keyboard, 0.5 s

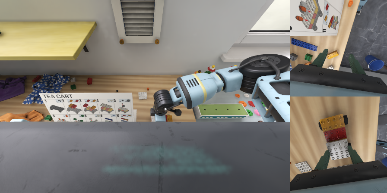R 71 549 202, -2 100 0, 1 0 -100, 57. L -518 498 82, 0 100 0, 0 0 -100, 67. Base. Head 0 57. Camera 622, 0 84 55, 100 0 0

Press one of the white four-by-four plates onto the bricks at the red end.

R> r8 w1 x15
